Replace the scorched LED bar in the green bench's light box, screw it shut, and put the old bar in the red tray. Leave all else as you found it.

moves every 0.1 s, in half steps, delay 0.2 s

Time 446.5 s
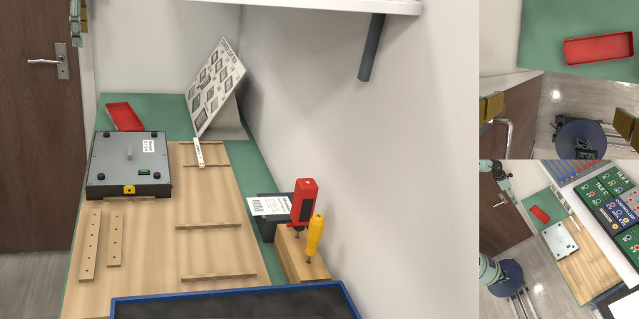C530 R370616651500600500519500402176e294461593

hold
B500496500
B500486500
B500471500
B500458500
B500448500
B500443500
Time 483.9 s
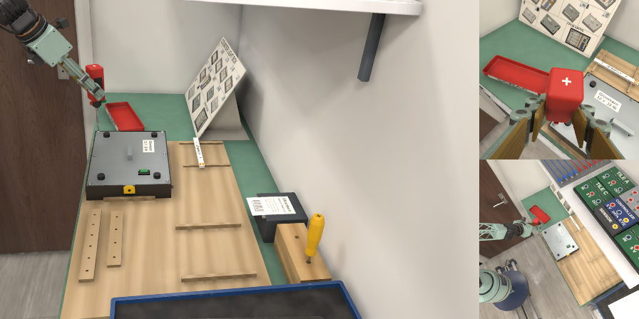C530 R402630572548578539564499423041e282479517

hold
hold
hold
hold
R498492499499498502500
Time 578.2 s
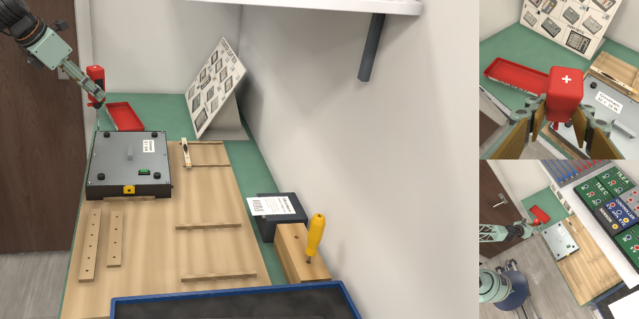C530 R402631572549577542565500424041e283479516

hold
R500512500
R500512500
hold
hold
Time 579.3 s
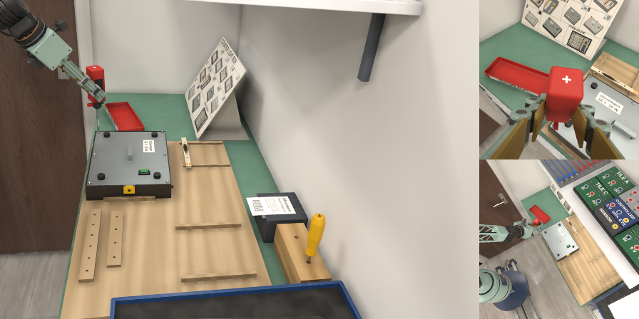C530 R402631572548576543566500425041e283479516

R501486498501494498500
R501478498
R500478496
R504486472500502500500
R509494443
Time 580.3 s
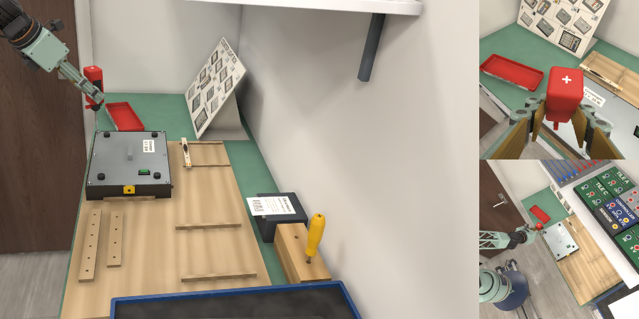C530 R405626552549575544567500425041e281479508

R512502433496506500500
R506500465
R502500488
hold
hold
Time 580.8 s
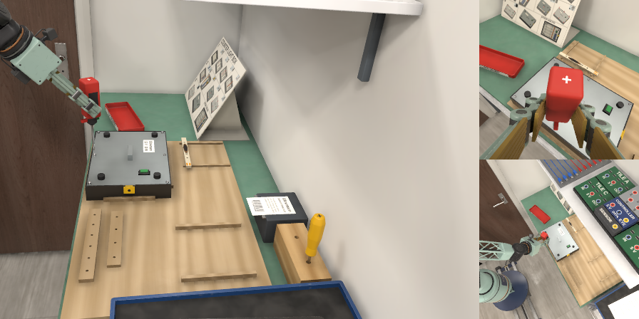C530 R408627534550576541564500423041e283479505

R499508502
R502516501
R503518499
R500516500
R500512500499500502500
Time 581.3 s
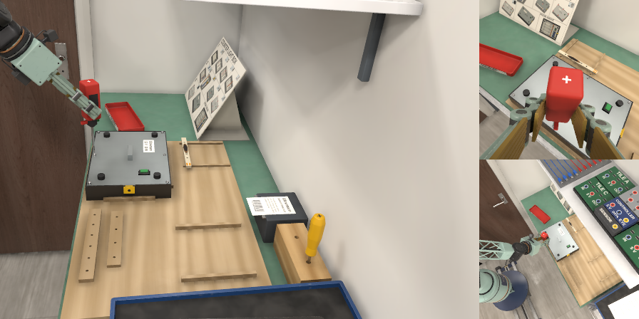C530 R409629535550576540564499423041e285479505

R500516500498500503500
hold
hold
R499516502496502502500
hold
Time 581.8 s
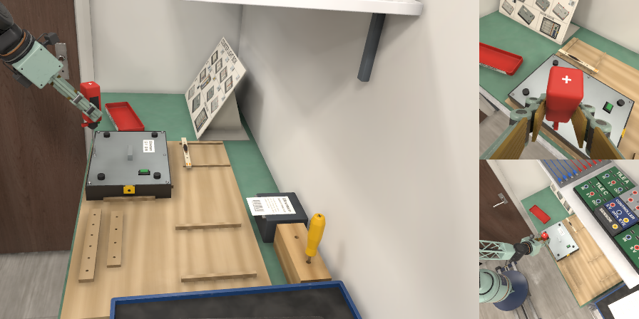C530 R409630535550576541564499423041e285479505

hold
hold
hold
hold
hold
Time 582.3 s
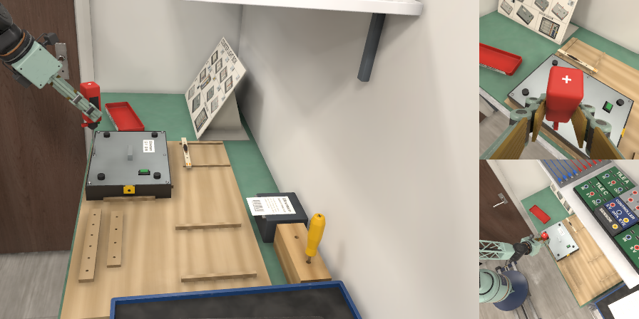C530 R409630535550577540564499423041e285479505

R500514500
hold
hold
hold
R500514500
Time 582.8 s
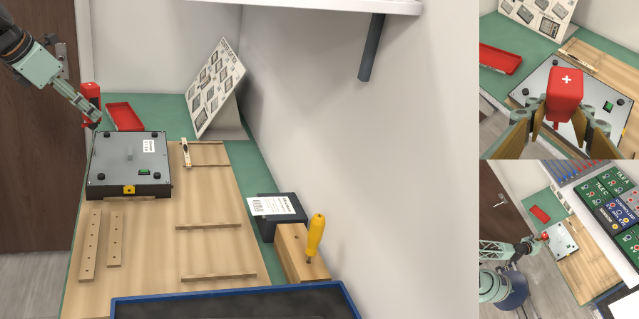C530 R409630535550577540564499423041e285479505

hold
hold
hold
hold
R498514499
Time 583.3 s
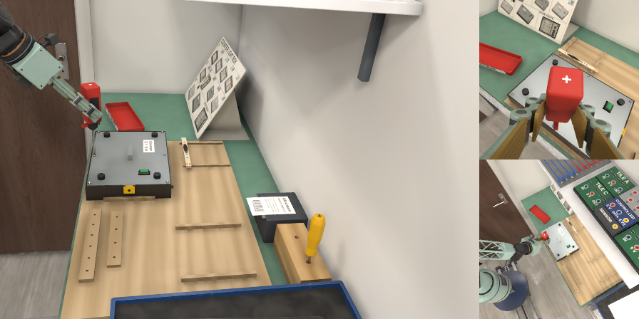C530 R409630535550577540564499423041e286480505

hold
hold
R500512500
hold
hold
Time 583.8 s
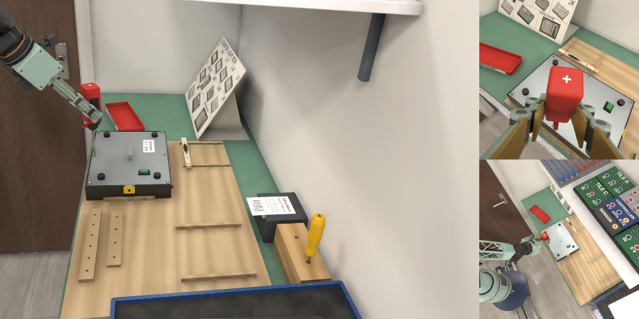C530 R409631535550576541564499423041e286480505

hold
hold
hold
hold
hold
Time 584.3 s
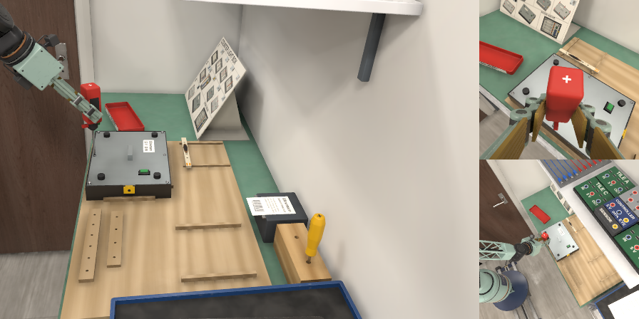C530 R409631535550576541565499424041e286480505

hold
R500504500499504502500
R500498500500504500500
R500494500500502500500
R498492499501498498500
R498490499501496498500
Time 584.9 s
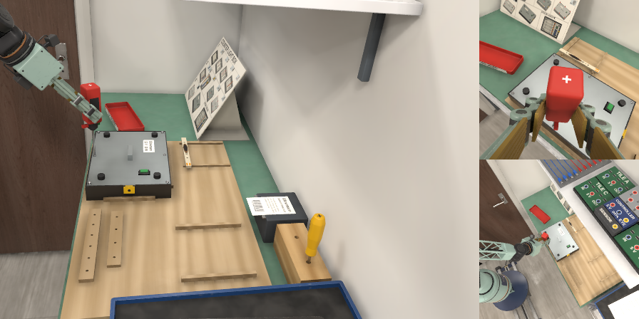C530 R409631535549577541565499424041e286480505

R498488499501494498500
R500482500
R502480497
R504484472
R510494441500502500500
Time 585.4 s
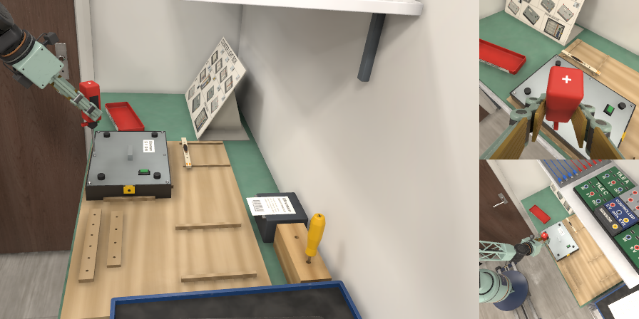C530 R409628535548576543568499426041e285479504

R516500410502504501500
R519500394500504500500
R521500386498506499500
R519500389498506499500
R517500409498506499500
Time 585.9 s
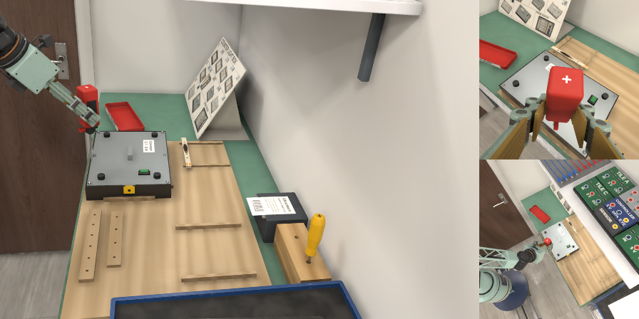C530 R412627515549576543567500425041e288481496

R512500433496506500500
R506500465
hold
hold
hold
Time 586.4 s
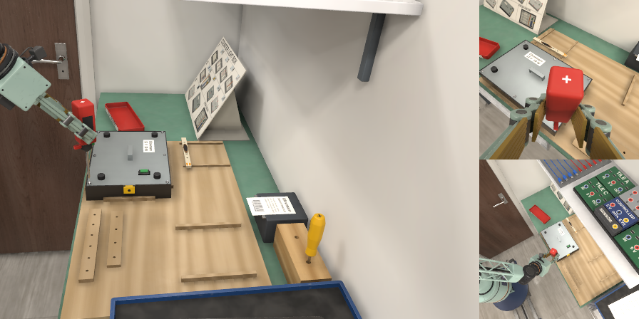C530 R415627497550576541564499423041e291482491

R502506501
R503514502
R502518501
R500516500
R498512499499500502500
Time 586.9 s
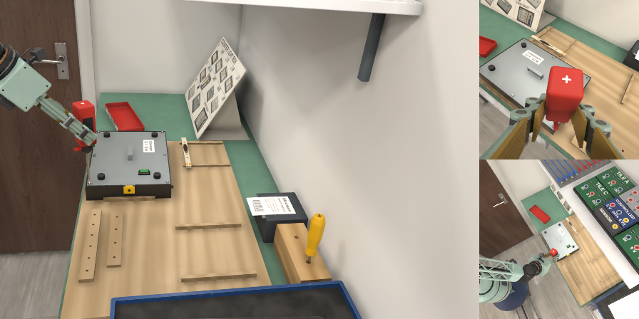C530 R416629498550576540564498423041e293482491

R500514500498500503500
hold
hold
hold
hold
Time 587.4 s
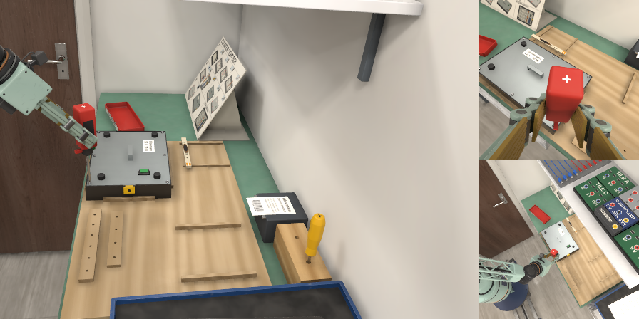C530 R416630497551576540564499423041e293482490

hold
hold
R500514500
hold
hold
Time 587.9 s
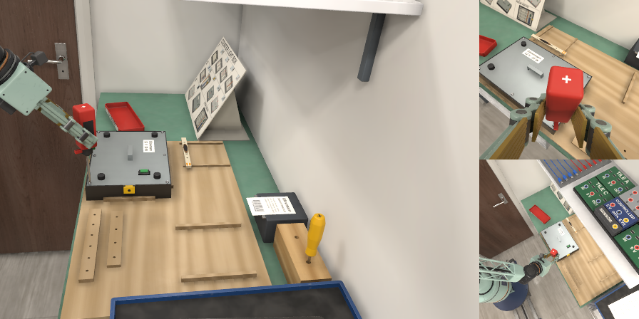C530 R416630497550576540564499423041e293483490

hold
R501514503
hold
hold
R500514500
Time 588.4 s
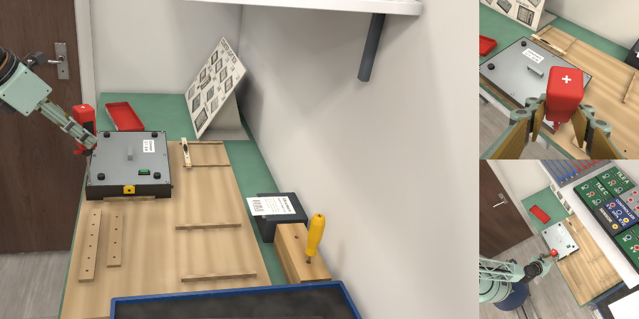C530 R416630498550576540564499423041e294483490

R500514500498500503500
hold
hold
hold
hold
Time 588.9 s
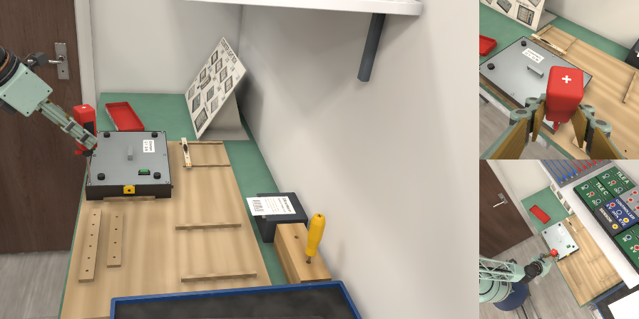C530 R416630497550577540564499423041e294483490

hold
R499512502
hold
hold
hold
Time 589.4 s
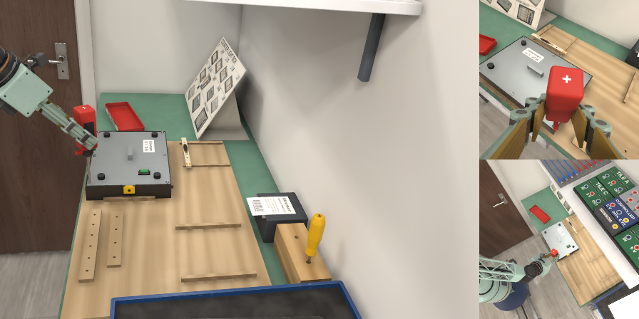C530 R416631498550577541564499423041e294483490

hold
hold
hold
hold
R500504500499504502500
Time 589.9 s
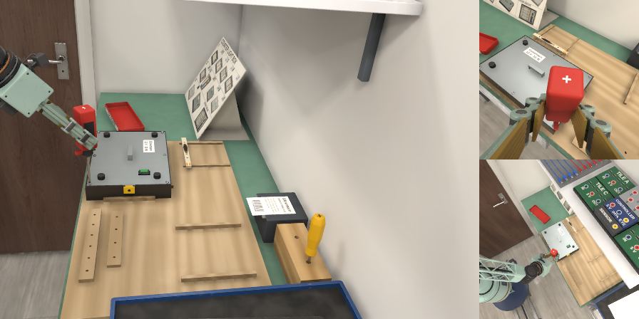C530 R416631498550577541565499424041e294483490

R500498500500504500500
R500494500501500498500
R500492500501498498500
R500490500502496501500
R500488500501494498500
R498482499501496498500
